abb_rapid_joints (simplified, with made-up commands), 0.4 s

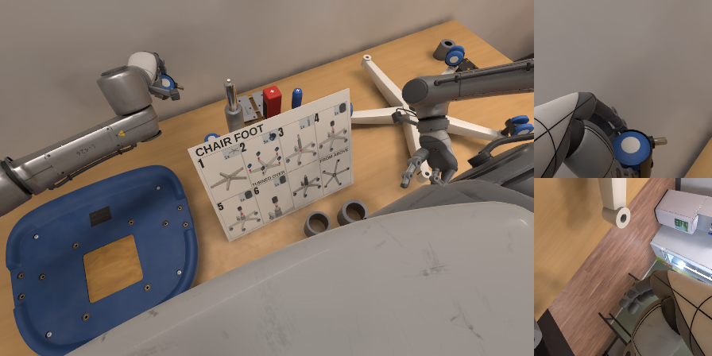R joints 10 92 -51 114 112 -94 116, 192 -478 156, -51 79 -35, -64 -62 -46, 80, tips 11 3 134, 26 99 135, 7 99 135, -11 44 71. L joints 58 30 -74 90 4 -55 75, 754 -13 219, 39 -6 -92, -86 32 -39, 34, tips 14 -24 134, 26 -80 136, 7 -67 133, -11 -47 60. Torso joints 773. Base. Camera 113 -31 732, 42 -20 -88, -44 -90 0
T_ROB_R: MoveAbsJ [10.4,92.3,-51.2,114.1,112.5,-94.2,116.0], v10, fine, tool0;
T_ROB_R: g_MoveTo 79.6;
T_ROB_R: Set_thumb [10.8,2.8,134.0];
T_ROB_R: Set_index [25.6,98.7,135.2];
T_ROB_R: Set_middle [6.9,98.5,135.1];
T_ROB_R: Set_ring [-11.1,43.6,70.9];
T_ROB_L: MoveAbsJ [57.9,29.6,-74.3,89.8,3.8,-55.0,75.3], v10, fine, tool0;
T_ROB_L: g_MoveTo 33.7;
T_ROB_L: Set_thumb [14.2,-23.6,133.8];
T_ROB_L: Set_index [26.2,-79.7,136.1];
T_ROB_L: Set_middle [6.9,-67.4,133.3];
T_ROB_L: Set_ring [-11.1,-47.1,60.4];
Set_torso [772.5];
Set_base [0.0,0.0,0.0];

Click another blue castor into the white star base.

T_ROB_R: MoveAbsJ [10.4,92.4,-51.2,114.1,112.5,-94.1,115.9], v10, fine, tool0;
T_ROB_R: g_MoveTo 79.7;
T_ROB_R: Set_thumb [11.1,2.9,134.0];
T_ROB_R: Set_index [25.7,99.2,135.2];
T_ROB_R: Set_middle [6.7,99.2,135.1];
T_ROB_R: Set_ring [-11.1,44.0,70.2];
T_ROB_L: MoveAbsJ [62.5,36.9,-77.3,93.8,-3.8,-45.1,67.5], v200, fine, tool0;
T_ROB_L: g_MoveTo 18.7;
T_ROB_L: Set_thumb [13.2,-40.5,129.8];
T_ROB_L: Set_index [24.2,-63.5,132.1];
T_ROB_L: Set_middle [6.1,-64.6,132.4];
T_ROB_L: Set_ring [-11.1,-47.2,60.4];
Set_base [-0.1,0.0,0.0];
